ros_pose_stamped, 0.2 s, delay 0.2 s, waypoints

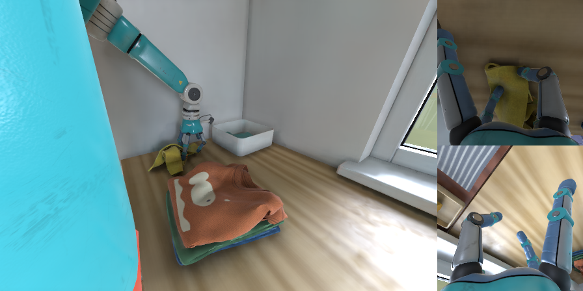R 360 -257 147, 0 1 -100, 3 100 1, 39, tips 0 -26 123, 90 0 114, 0 26 123, -96 0 108. L 362 591 15, -4 4 -100, 71 -70 -6, 37, tips 0 25 122, 96 0 109, 0 -25 122, -93 0 111. Base. Head 55 25. Camera 130 75 289, 52 74 -42, 82 -57 0
right_pose: {position: {x: 0.3603, y: -0.2572, z: 0.1468}, orientation: {x: -0.014, y: -1.000, z: -0.004, w: 0.001}}
right_gripper: {position: 0.0392}
right_thumb: {thumb_x: 0.0000, thumb_y: -0.0263, thumb_z: 0.1230}
right_index: {index_x: 0.0900, index_y: 0.0000, index_z: 0.1138}
right_middle: {middle_x: 0.0000, middle_y: 0.0262, middle_z: 0.1233}
right_ring: {ring_x: -0.0964, ring_y: 0.0000, ring_z: 0.1083}
left_pose: {position: {x: 0.3622, y: 0.5909, z: 0.0146}, orientation: {x: -0.922, y: -0.386, z: 0.012, w: 0.025}}
left_gripper: {position: 0.0368}
left_thumb: {thumb_x: 0.0000, thumb_y: 0.0250, thumb_z: 0.1222}
left_index: {index_x: 0.0958, index_y: 0.0000, index_z: 0.1087}
left_middle: {middle_x: 0.0000, middle_y: -0.0252, middle_z: 0.1222}
left_ring: {ring_x: -0.0930, ring_y: 0.0000, ring_z: 0.1114}
base: {forward: 0.0000, left: 0.0000, turn_left: 0.000}
head: {pan: 0.958, tilt: 0.435}

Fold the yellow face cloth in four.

right_pose: {position: {x: 0.3606, y: -0.2562, z: 0.1468}, orientation: {x: -0.014, y: -1.000, z: -0.004, w: 0.002}}
right_thumb: {thumb_x: 0.0000, thumb_y: -0.0247, thumb_z: 0.1229}
right_index: {index_x: 0.0945, index_y: 0.0000, index_z: 0.1098}
right_middle: {middle_x: 0.0000, middle_y: 0.0256, middle_z: 0.1232}
right_ring: {ring_x: -0.0959, ring_y: 0.0000, ring_z: 0.1083}
left_pose: {position: {x: 0.3616, y: 0.5916, z: 0.0110}, orientation: {x: -0.922, y: -0.386, z: 0.014, w: 0.026}}
left_gripper: {position: 0.0000}
left_thumb: {thumb_x: 0.0000, thumb_y: 0.0091, thumb_z: 0.1159}
left_index: {index_x: 0.0918, index_y: 0.0000, index_z: 0.1118}
left_middle: {middle_x: 0.0000, middle_y: -0.0012, middle_z: 0.1114}
left_ring: {ring_x: -0.0898, ring_y: 0.0000, ring_z: 0.1135}
base: {forward: 0.0002, left: 0.0000, turn_left: 0.000}
